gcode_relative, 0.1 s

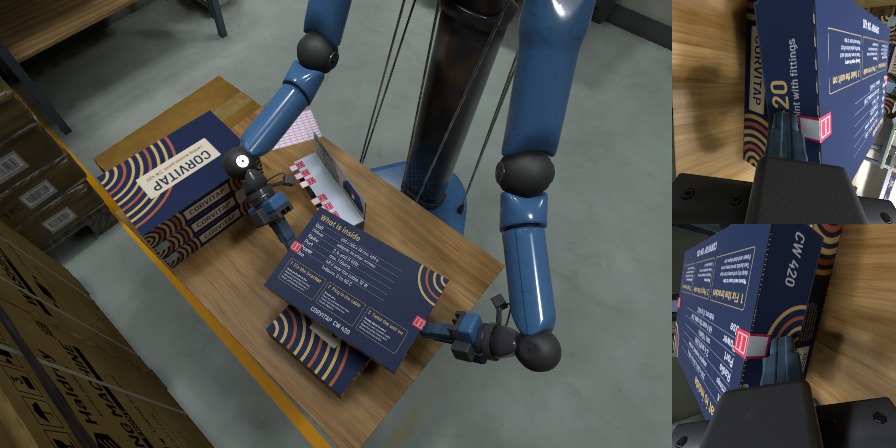R 557 37 797, 9 80 -60, 39 -58 -72, 0. L 493 395 800, 26 -74 -62, -4 -65 76, 0. Base. Camera 807 444 1694, -35 -36 -86, -70 71 -1

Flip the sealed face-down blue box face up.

T1 G91 G1 X3.1 Y-15.2 Z9.8 A1.0 B3.2 C0.3 S0.0
T2 G91 G1 X3.6 Y-14.7 Z8.9 A-3.3 B2.6 C-0.6 S0.0
